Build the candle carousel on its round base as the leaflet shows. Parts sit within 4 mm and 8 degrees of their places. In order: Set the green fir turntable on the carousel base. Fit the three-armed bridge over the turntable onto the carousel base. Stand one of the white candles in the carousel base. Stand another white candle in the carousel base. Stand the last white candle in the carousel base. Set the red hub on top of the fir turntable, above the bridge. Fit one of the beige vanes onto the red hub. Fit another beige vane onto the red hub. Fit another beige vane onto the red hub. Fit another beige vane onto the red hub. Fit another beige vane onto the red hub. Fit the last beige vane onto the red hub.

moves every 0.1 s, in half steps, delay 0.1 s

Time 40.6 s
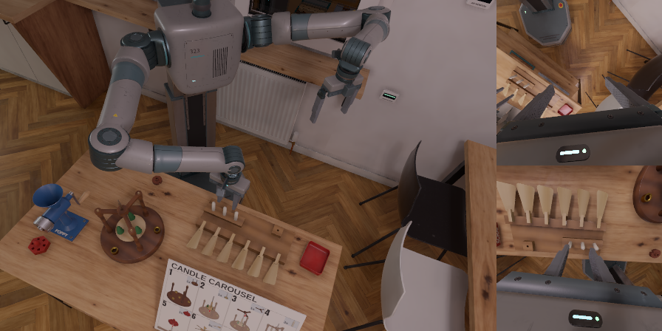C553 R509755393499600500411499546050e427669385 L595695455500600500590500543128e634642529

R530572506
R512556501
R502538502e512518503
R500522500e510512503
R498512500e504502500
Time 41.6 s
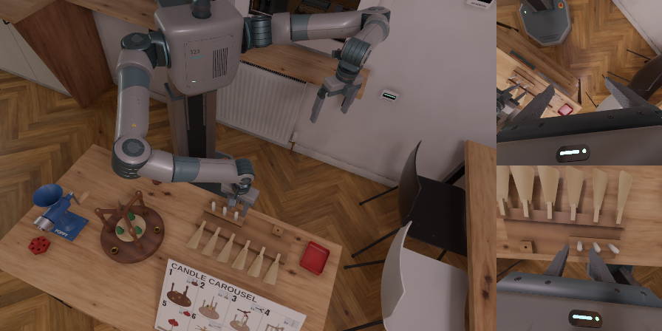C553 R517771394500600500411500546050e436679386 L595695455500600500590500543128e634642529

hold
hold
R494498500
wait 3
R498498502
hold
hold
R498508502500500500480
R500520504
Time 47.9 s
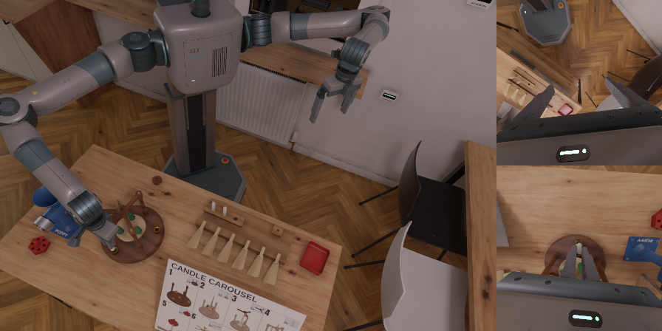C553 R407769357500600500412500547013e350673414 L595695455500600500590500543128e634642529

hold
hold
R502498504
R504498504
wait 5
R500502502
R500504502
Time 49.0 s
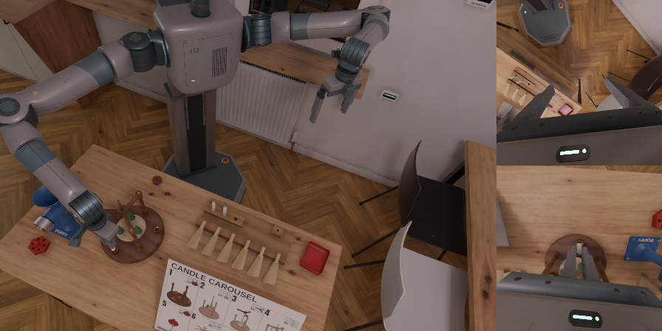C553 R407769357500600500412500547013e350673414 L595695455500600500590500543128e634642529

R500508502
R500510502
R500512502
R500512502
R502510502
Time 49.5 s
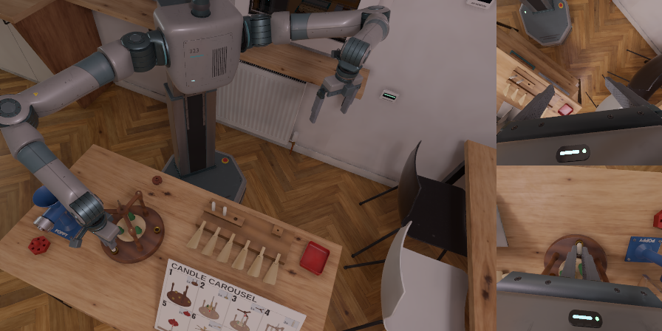C553 R407771357500600500412500547013e351673413 L595695455500600500590500543128e634642529

R502510502
R500510502
R500512502
R500512502
R500514502
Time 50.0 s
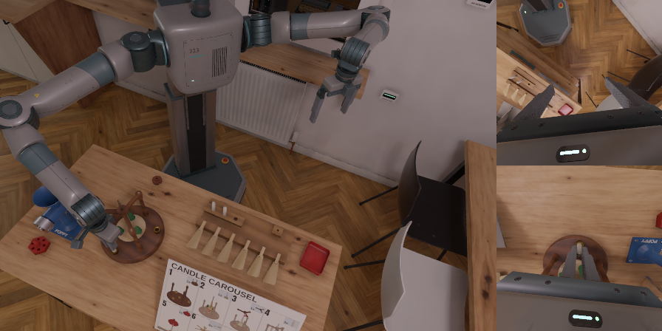C553 R407774357500600500412500547013e351674413 L595695455500600500590500543128e634642529

R500514502
hold
R500506502
hold
hold
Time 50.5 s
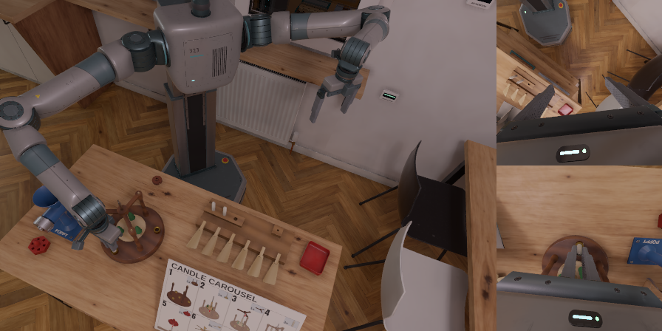C553 R407775357500600500412500547013e352675412 L595695455500600500590500543128e634642529

R500500500
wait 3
R500498502
hold
hold
R500498502500500500500
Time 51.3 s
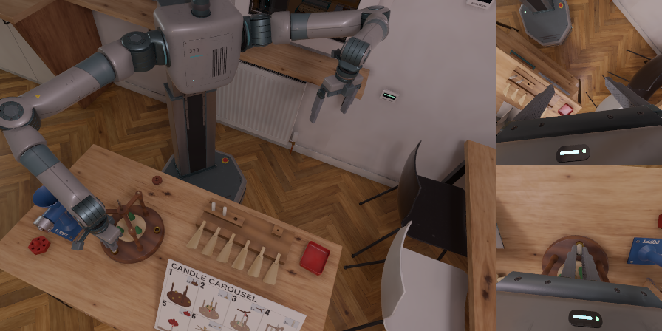C553 R407775357500600500412500547013e352675412 L595695455500600500590500543128e634642529

hold
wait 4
R500498502500500500527
hold
hold
hold
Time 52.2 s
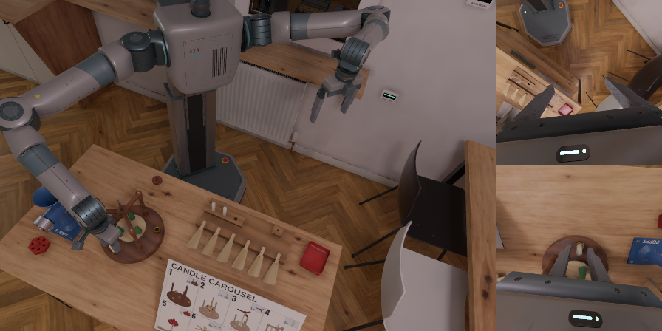C553 R407775357500600500412500547040e352675412 L595695455500600500590500543128e634642529

R500494502
R500488502
R502472502
R502450504
R500428504
R500412504
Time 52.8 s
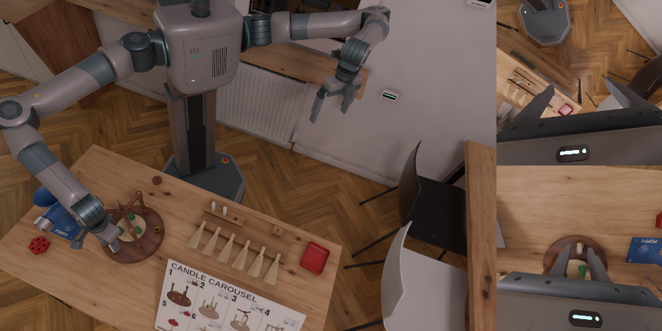C553 R407772357500600500412500547040e351674413 L595695455500600500590500543128e634642529

R502394502
R506374504
R512352507
R523336512500502500500e500454502
R535336519
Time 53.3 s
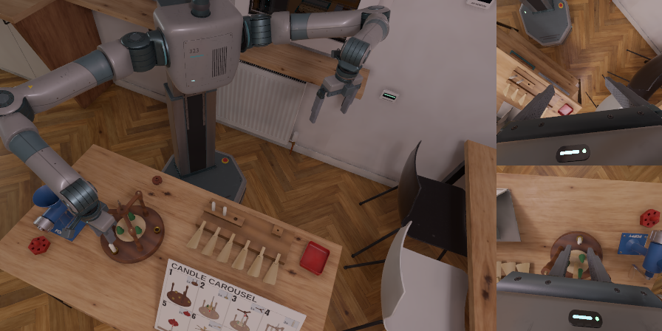C553 R408751357500600500412500547040e348669416 L595695455500600500590500543128e634642529

R546350523
R558374530500502500500
R570402535
R581432540500504500500
R595460545
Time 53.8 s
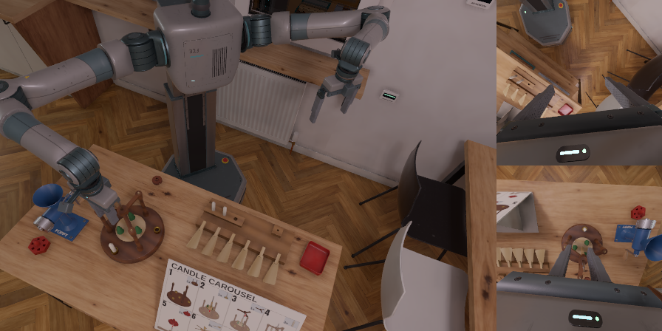C553 R417724361500600499413500549040e350661414 L595695455500600500590500543128e634642529

R610492552e562480452
R626522557502502500500
R638548564502504500500
R643566567
R645576569500504500500e605514436
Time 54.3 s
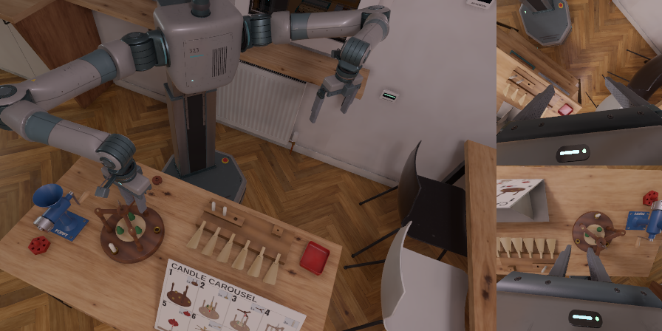C553 R439722370500600500414500550040e361658405 L595695455500600500590500543128e634641529

R645580569500504498500e619516437
R645580571500504498500
R645582571500504498500
R645582569
R645582569500504498500
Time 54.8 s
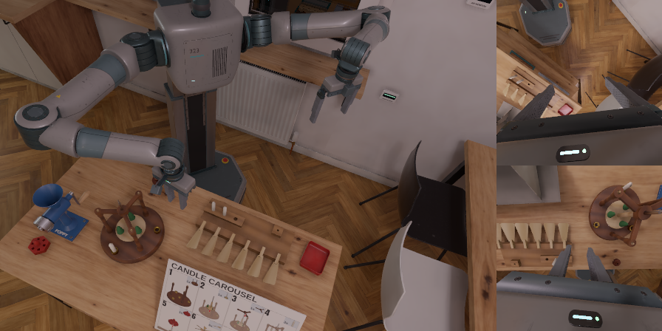C553 R467738383499600500415499553040e384661393 L595695455500600500590500543128e634642529

R643582567
R638582564e650548475
R624582559500502498500
R603582550
R575580538
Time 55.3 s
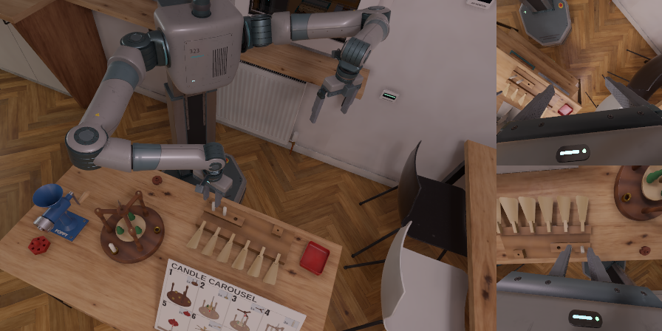C553 R495754395499600500416499554040e413670385 L595695455500600500590500543128e634642529

R546572523
R523562514
R506546506
R500530502
R498516502
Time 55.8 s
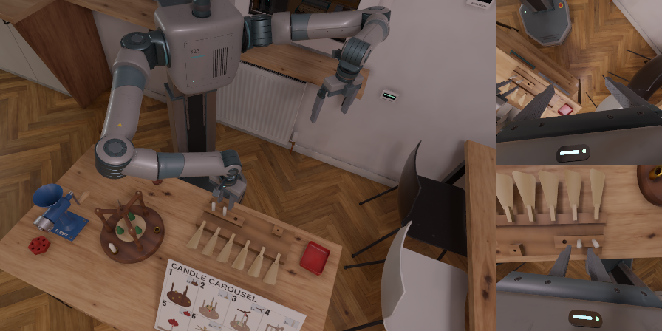C553 R506768400499600500416499555040e425679386 L595695455500600500590500543128e634642529

R498508500
hold
hold
hold
hold
hold
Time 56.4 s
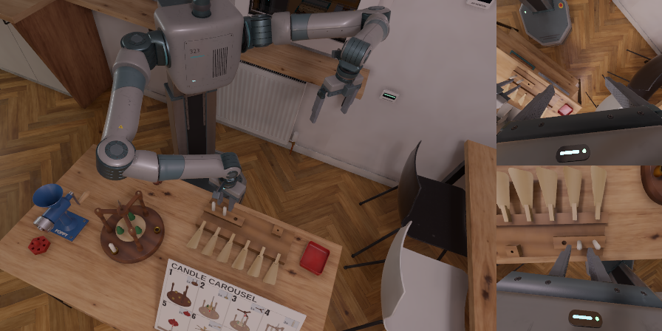C553 R506771400500600500416500555040e425681386 L595695455500600500590500543128e634642529

hold
R496498500
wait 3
R496508502500500500490
R496520500
R496536500
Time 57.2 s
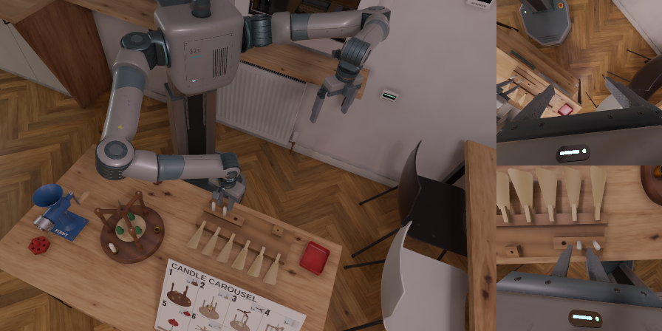C553 R506771400500600500416500555030e425681386 L595695455500600500590500543128e634642529

R498546500
R498544502
R498534502
R496520502
hold
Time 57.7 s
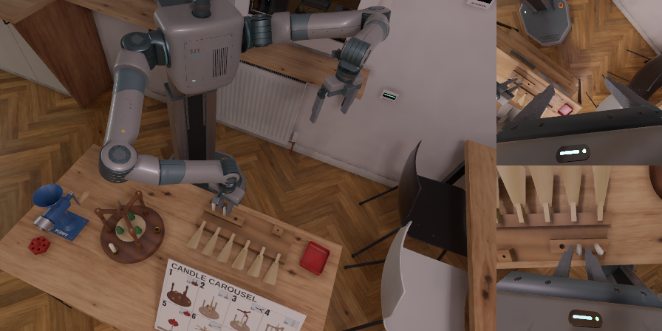C553 R506779400500600500416500555030e425686386 L595695455500600500590500543128e634642529

hold
hold
R498498500
hold
R498498500500500500479
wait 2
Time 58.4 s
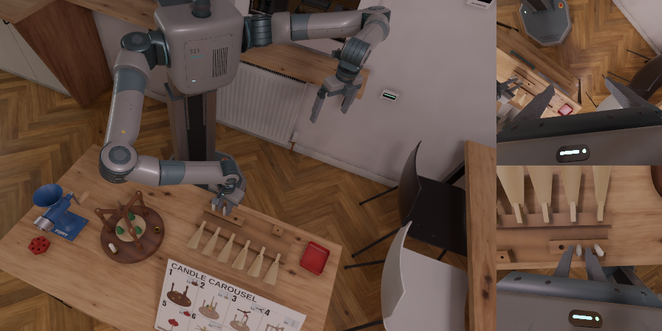C553 R505780400500600500416500555016e425687387 L595695455500600500590500543128e634642529

hold
R498496502
R498488502500500500496e502488498
R498474502500500500504
R496448502
R490424501500502500500
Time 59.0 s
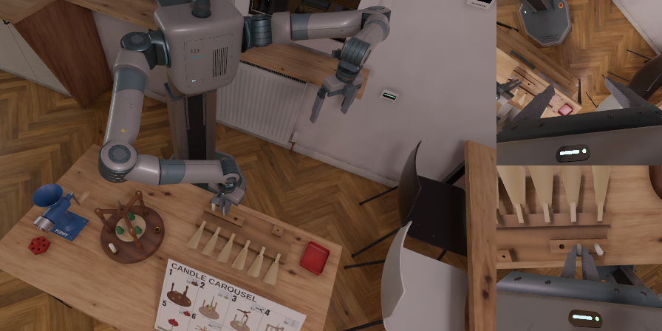C553 R505778400500600500416500555013e425685386 L595695455500600500590500543128e634642529

R474396500
R454378501500506500500
R426366499500510500500e420418498 Le500500496
R400366499500514500500e395416504 Le500500496
R378372497500518500500e373420515
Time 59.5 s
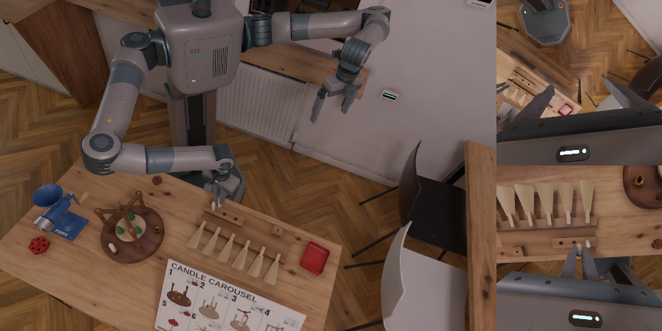C553 R498757399500600500418500558013e418674385 L595695455500600500590500543128e634642529

R362384498502520500500e358432524 Le498500494
R350398499502522502500
R342410498502524502500
R334426498502524502500
R328438497502524502500
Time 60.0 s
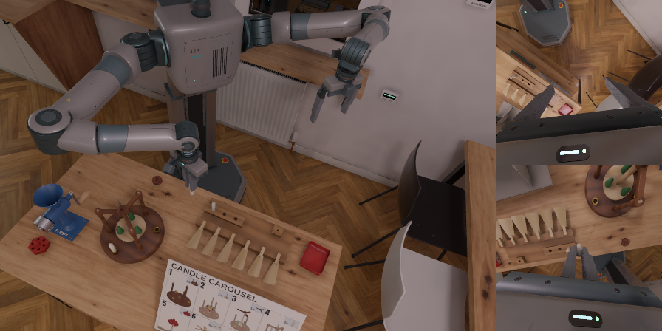C553 R471736399501600500427501569013e390661391 L595695455500600500590500543128e634641529

R324446497502524502500
R324454497500522502500e336500602
R326468499500522502500e343508613
R332484498500522502500
R346506499502520502500
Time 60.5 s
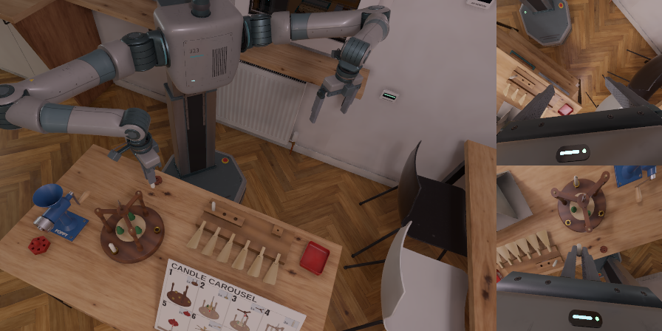C553 R441727398501600500437501578013e356659409 L595695455500600500590500543128e634642529

R362528498502518502500
R384554497500518502500
R402576499500516502500
R422602500500516502500
R438622501500514500500
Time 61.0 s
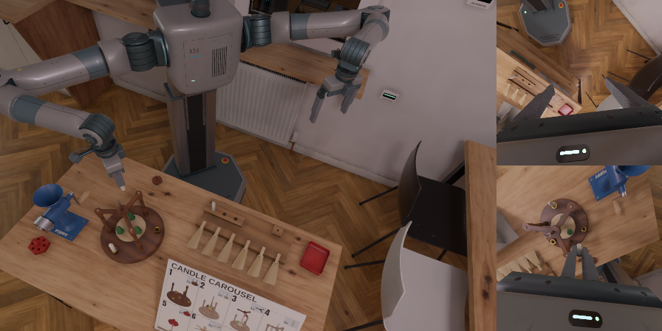C553 R413735397500600501449500586013e336666430 L595695455500600500590500543128e634642529

R456628503498510500500
R472622502498508500500
R484602503
R492586503
R498568504
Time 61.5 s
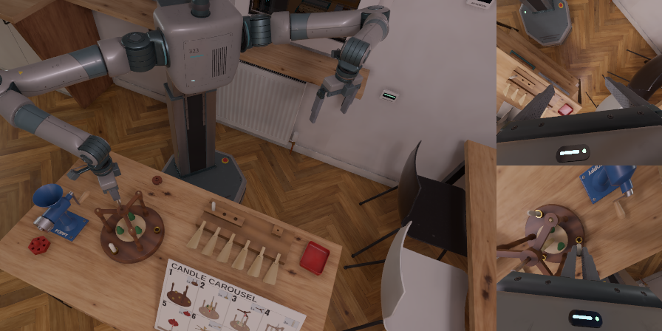C553 R405758398500600501455499589013e332670435 L595695455500600500590500543128e634642529

R500558502
R500544502
R500532502
R500518502
R500508502
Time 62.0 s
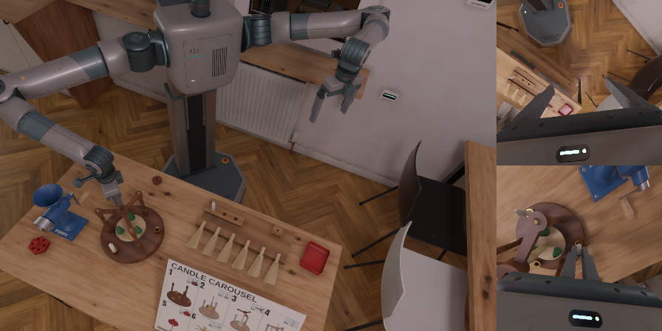C553 R405769398500600500455499589013e333672433 L595695455500600500590500543128e634642529

R500502502
R500500502
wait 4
R502498502
hold
hold
R502498502
hold
hold
hold
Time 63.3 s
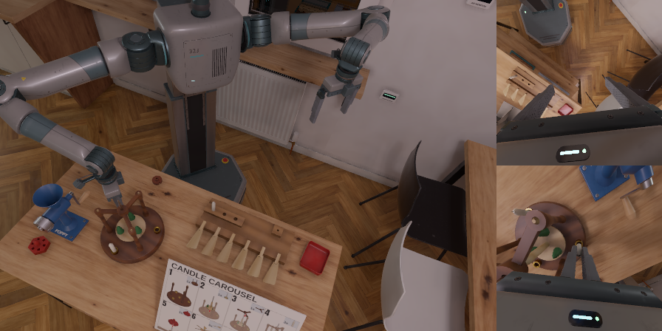C553 R406770398500600500455500589013e334673432 L595695455500600500590500543128e634642529

R500500502
R500504502
R500508502
R500510502
R500512502
R500512502
R500512502
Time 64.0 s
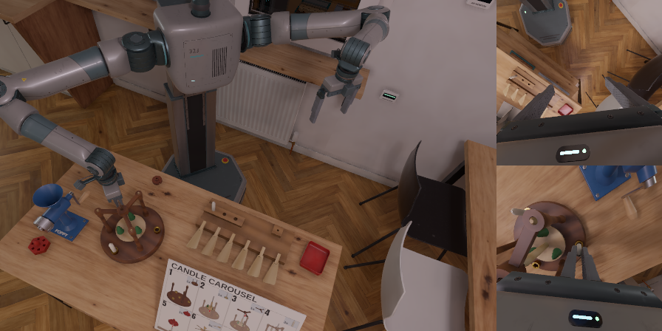C553 R406771397500600500455500589013e334673432 L595695455500600500590500543128e634642529

R500510502e505496490
R500510502
R500512502
R500514502
R500514502
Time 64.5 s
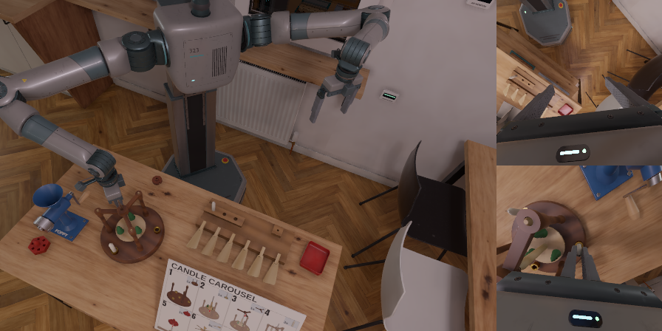C553 R406773397500600500455500589013e335673431 L595695455500600500590500543128e634641529

R500514504
R500512504
hold
hold
hold
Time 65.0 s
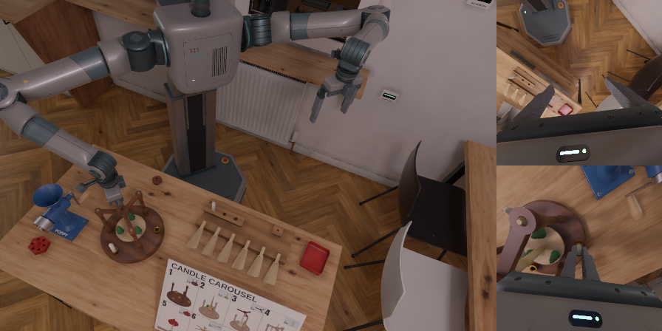C553 R406775397500600500455500589013e335673430 L595695455500600500590500543128e634641529

R500498502500500500500
hold
hold
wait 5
R500498502500500500527
hold
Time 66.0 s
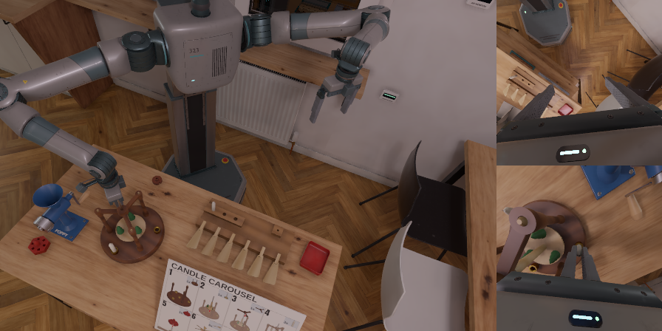C553 R406775397500600500454500589013e335673430 L595695455500600500590500543128e634641529

hold
hold
R500496502
R500490502
R500476502
R500454502
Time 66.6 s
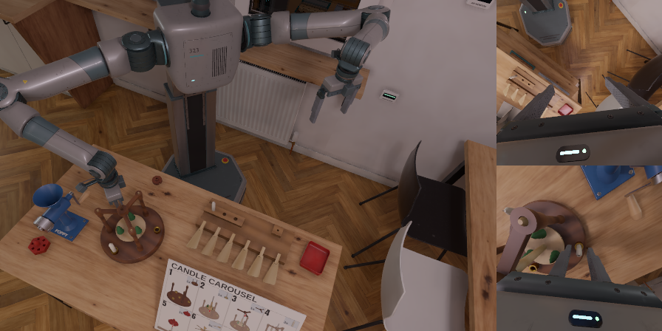C553 R406775397500600500454500589040e335673430 L595695455500600500590500543128e634641529

R500432504
R502414504
R504400502500498500500
R514382503500494500500
R524372504500490500500
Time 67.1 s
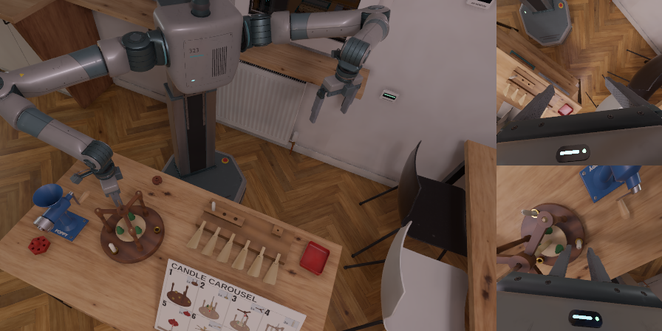C553 R406761398500600500454500589040e333671434 L595695455500600500590500543128e634641529

R540376507500486500500
R556392508502482500500
R575416510502480500500
R595442511502478500500e564476419
R617470513500476500500e588474398
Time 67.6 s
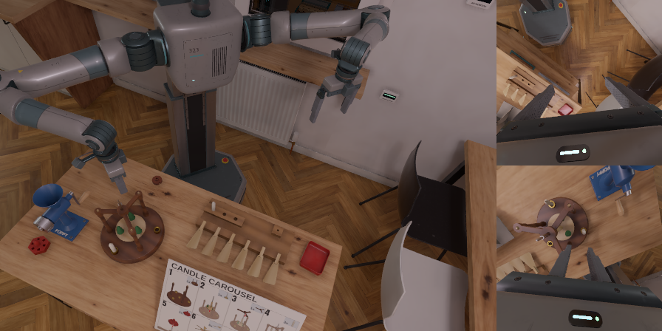C553 R414741398500600500446500584040e335668431 L595695455500600500590500543128e634641529

R639494514500474500500
R657514516500470500500
R669528519500468500500
R675540519500466498500e671506380
R675550521500466498500e680512393
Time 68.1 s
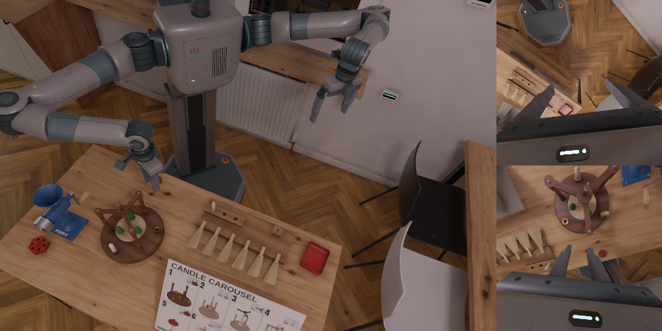C553 R444740400499600500430499572040e356664408 L595695455500600500590500543128e634642529

R673558521500466498500e685522407
R669566521498466498500e684530423
R661574518500468498500
R649578515498472498500
R627578513500480498500
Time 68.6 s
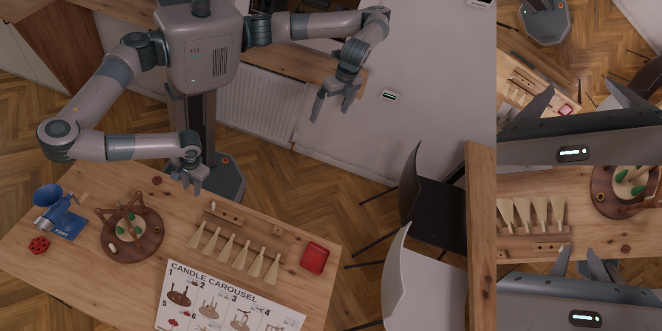C553 R474751403499600500417499556040e392668390 L595695455500600500590500543128e634642529

R601576512498486498500
R566572507
R538566505
R514552501
R504538500
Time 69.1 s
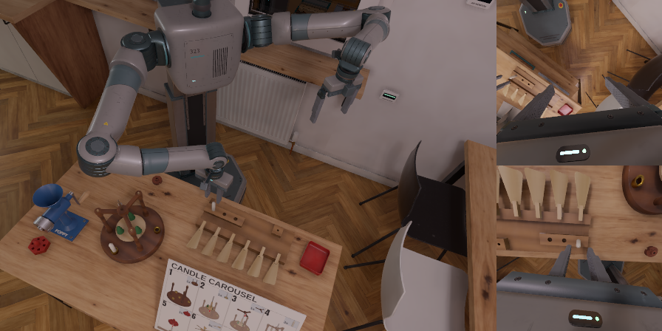C553 R494767405499600500412499547040e414678386 L595695455500600500590500543128e634642529

R500522500500500498500
R500512500e502502500
hold
hold
hold
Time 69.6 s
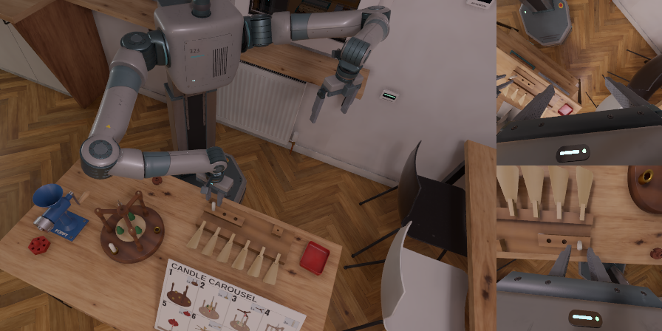C553 R494771405500600500412500547040e415681386 L595695455500600500590500543128e634641529

hold
hold
hold
R496498502
R494498502
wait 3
R498500500500500500490
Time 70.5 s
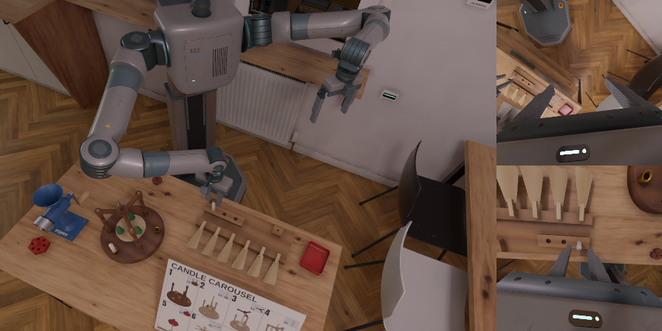C553 R494771405500600500412500547040e414681386 L595695455500600500590500543128e634641529

R498510500
R498520502
R498536502
R498544502
R496542502
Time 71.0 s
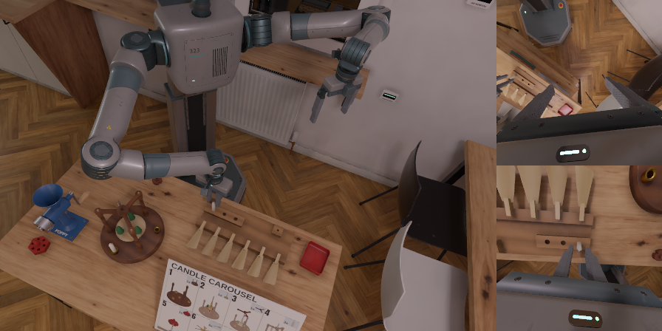C553 R494774405500600500412500547030e414682386 L595695455500600500590500543128e634641529

R498534500
hold
hold
R498502502
hold
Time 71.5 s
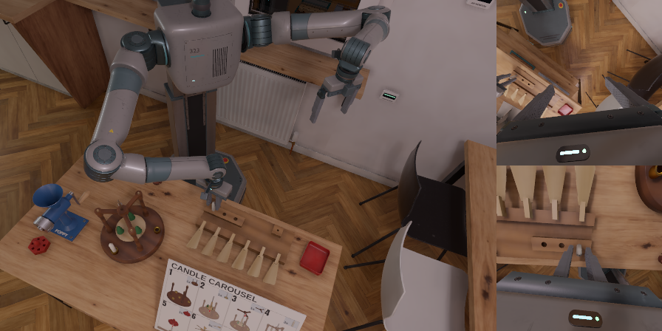C553 R494780405500600500412500547030e415687387 L595695455500600500590500543128e634641529

hold
hold
R498498500500500500479
hold
hold
hold
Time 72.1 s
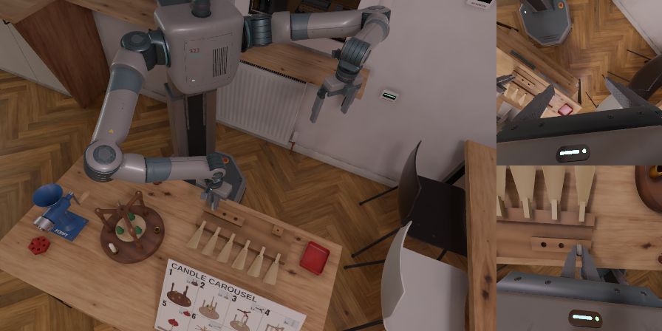C553 R494780405500600500412500547013e415687387 L595695455500600500590500543128e634641529

R498496502
R498488502500500498496
R498474502500500498504
R496450500500498500500
R490430497500496500500e490456495
R473414488500490500500e468442496
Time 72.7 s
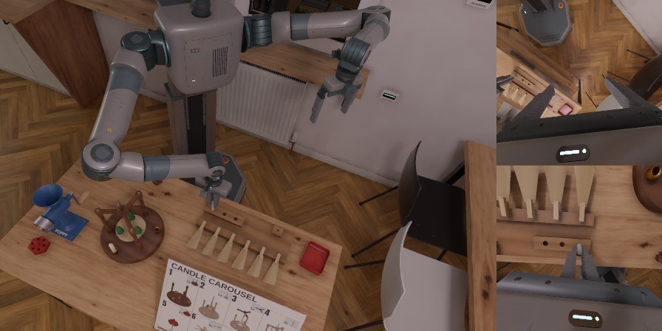C553 R494776404500600500412500547013e414685387 L595695455500600500590500543128e634641529

R451408478500484500500e446436500
R424410464500474500500e415434506
R399416452500464500500
R374430439500456502500
R357442429500450502500
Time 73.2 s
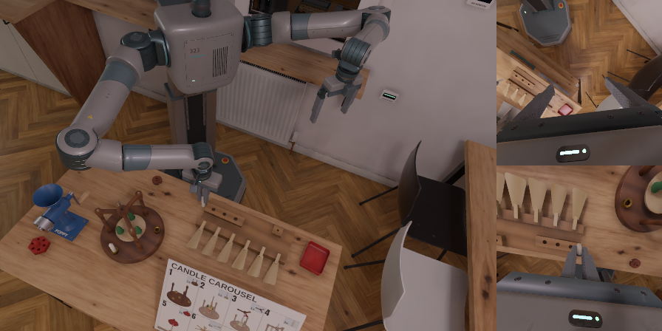C553 R482759398500600500406501533013e402673387 L595695455500600500590500543128e634642529

R349456425500448502500
R349470427500450500500e359480558
R361488432500454500500e377488557
R378506441500460502500e404498549
R403526453500470502500e433508537
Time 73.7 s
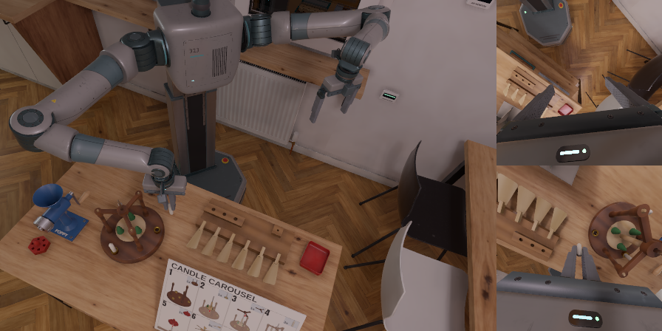C553 R454752384501600500400501501013e373667397 L595695455500600500590500543128e634641529

R428542465498478502500e456516527
R454554477e477520514
R473560488498492500500e492522505
R486560495
R494556500500498500500
